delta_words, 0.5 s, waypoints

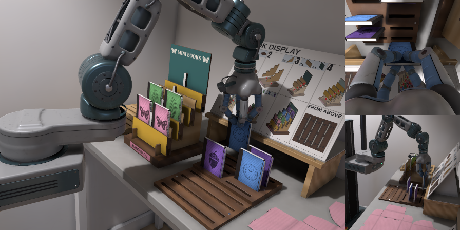R 237 327 843, 11 99 9, 8 -10 99, 12, tips 0 -16 156, 16 0 156, 0 15 157, -15 0 156. Base. Camera 492, 3 36 93, 100 -8 0

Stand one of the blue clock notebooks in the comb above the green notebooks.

R left 88 up 143 near 1 tipright 1 close 11t500510495i484500491m500483491r513500493 B500500500
